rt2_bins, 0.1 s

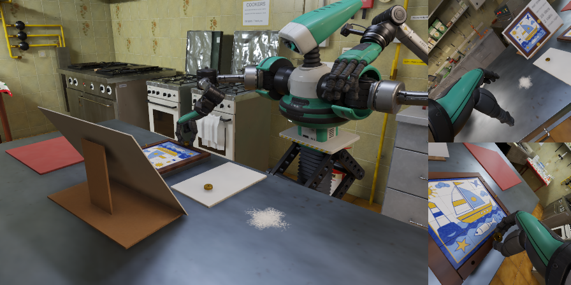R 519 -193 50, 2 -2 -100, 56 -83 3, 17, tips 15 31 124, 24 62 125, 6 63 125, -10 43 56, -22 42 51. L 379 366 307, 16 0 -99, -99 0 -16, 96, tips 15 12 123, 21 -106 124, 4 -106 125, -13 -107 122, -28 -104 102. Base. Camera 1090 847 468, -53 -78 -34, -83 56 -1

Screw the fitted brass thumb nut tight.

0 128 128 128 128 128 130 249 126 122 131 129 132 130 128 132 130 128 128 128 128 128 128 128 128 128 128 128 128 0 128 128 128 128 128 128 128 128 128 128 128 128 128 128 128 128 128 128
